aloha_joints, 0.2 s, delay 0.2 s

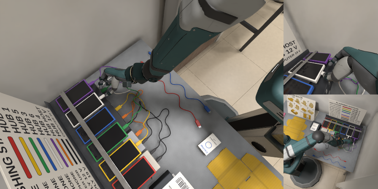R joints -45 63 96 -39 64, 509 508 154, 0 77 -64, 100 0 0, 16, tips 15 23 124, 15 66 125, 6 44 74. Torso joints 814. Base. Camera 231 500 719, 27 -16 -95, -64 -76 -5
[-0.793, 1.105, 1.683, -0.678, 1.109, 0.17, 0.015, 0.023, 0.124, 0.015, 0.066, 0.125, 0.006, 0.044, 0.074, 0.814, 0.000, 0.000, 0.000]

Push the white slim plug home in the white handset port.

[-0.800, 1.110, 1.686, -0.686, 1.106, 0.08, 0.015, 0.033, 0.123, 0.016, 0.060, 0.124, 0.006, 0.044, 0.074, 0.815, 0.000, 0.000, 0.000]
